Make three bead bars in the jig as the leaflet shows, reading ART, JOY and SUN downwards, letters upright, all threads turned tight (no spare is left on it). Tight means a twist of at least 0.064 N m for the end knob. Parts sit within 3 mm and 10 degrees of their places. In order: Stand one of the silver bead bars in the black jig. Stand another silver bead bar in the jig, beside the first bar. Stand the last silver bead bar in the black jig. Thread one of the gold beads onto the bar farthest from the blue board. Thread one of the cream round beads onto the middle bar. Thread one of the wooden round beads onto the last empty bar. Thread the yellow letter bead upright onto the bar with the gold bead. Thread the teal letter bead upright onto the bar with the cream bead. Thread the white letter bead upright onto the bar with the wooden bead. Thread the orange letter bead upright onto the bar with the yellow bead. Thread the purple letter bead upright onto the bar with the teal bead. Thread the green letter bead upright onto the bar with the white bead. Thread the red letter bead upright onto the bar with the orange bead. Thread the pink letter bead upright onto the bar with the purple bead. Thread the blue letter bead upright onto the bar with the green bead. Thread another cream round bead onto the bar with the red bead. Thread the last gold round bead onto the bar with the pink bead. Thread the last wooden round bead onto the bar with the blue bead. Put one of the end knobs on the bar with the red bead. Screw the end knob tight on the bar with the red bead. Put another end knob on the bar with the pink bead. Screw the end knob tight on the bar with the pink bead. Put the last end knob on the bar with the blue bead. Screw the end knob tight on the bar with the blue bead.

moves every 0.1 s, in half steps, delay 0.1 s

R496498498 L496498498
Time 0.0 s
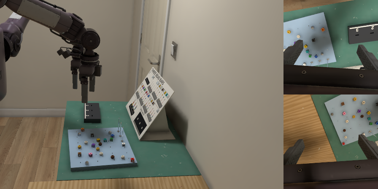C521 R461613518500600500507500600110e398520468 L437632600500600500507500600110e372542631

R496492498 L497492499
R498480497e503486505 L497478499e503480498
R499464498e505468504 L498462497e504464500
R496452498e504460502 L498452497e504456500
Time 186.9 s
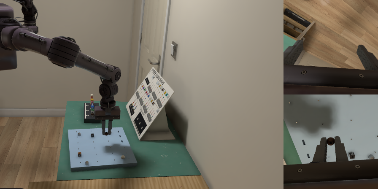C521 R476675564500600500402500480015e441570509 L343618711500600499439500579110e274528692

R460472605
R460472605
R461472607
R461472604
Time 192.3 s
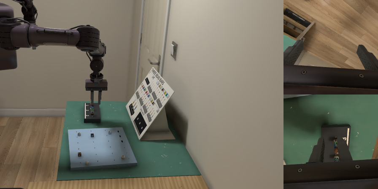C521 R457667621500600500402500478025e453566554 L343618711500600499439501579110e273528692

R558532407500498500500
R557532410
R553528418
R546524427e492500465
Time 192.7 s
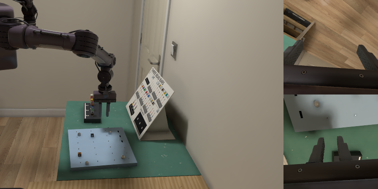C521 R470674602500600500403500476025e453569539 L343618711500600499439500579110e273528692

R535528443
R523532462
R511530479
R503522493
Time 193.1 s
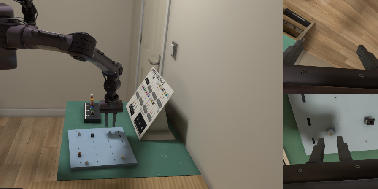C521 R479681589500600500403500476025e452570534 L343618711500600499439500579110e273528692

R499510498
hold
hold
hold
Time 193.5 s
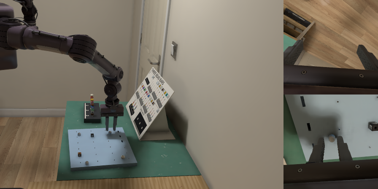C521 R480684588500600500403500476025e452572534 L343618711500600499439500579110e273528692

hold
hold
R498498501
hold
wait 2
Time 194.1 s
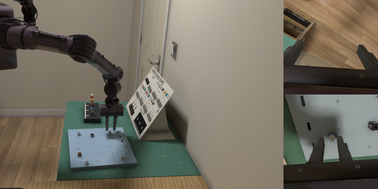C521 R479684588500600500403500477025e452572534 L343618711500600499439500579110e273528692

R496508500
R494518501
R496520500
R497518499
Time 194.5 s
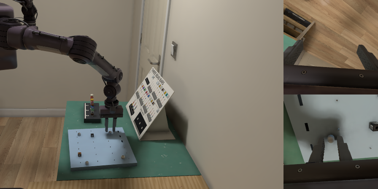C521 R479687589500600500403500477025e452573535 L343618711500600499439500579110e273528692

hold
hold
hold
hold
R499500498500498500475
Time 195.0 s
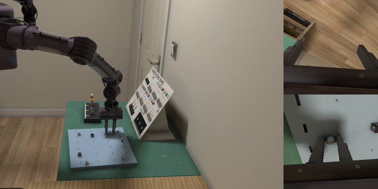C521 R479689589500600500403500476025e452574536 L343618711500600499439500579110e273528692

hold
hold
R499498498
hold
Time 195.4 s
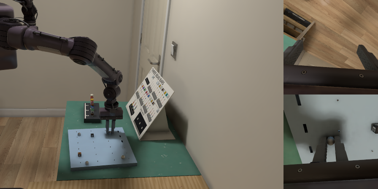C521 R479689589500600500403500476014e452574536 L343618711500600499439500579110e273528692

hold
R497486499502498499500
R497466502502494499500
R492452517500472500500
R484452538498436501500e507468531
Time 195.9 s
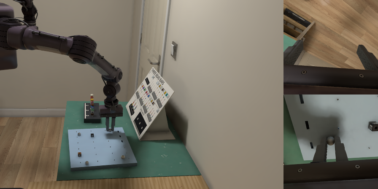C521 R479684589500600500404501471014e452572534 L343618711500600499439500579110e273528692

R478460556500410500500e510468543
R476468564500400500500e508474554
R475474565500396500500e505484558
R473474566500396500500e505486553
